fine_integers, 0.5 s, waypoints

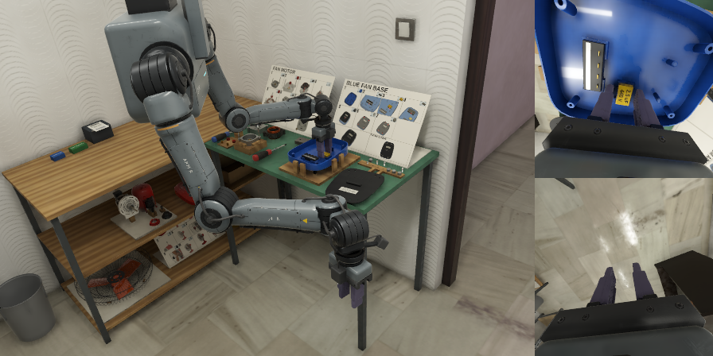R 432 -445 123, 0 0 -100, 58 -82 0, 32. L 461 412 72, 0 0 -100, 72 70 0, 37. Base. Camera 321 -1218 933, -6 86 -51, 99 0 -11
43250,-44481,12314,-29924,-9505,-4,3210,46147,41248,7167,12258,28925,-1,3702,0,0,0

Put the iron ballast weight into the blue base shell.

43256,-44475,12307,-29924,-9505,-6,3210,46071,41579,9259,12240,28933,-17,3487,3,-1,-1
